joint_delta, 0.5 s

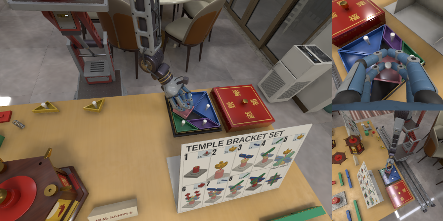R joints -45 71 99 -9 -39 92, 607 509 79, 45 59 -67, 80 -61 0, 0, tips 18 -7 146, 18 7 146, -18 13 147, -18 -11 146. Torso joints 612. Base. Camera 955 274 623, -51 21 -83, 21 97 11

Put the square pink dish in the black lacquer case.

R500516488502496499501t500503499i500496498m500494498r500506498
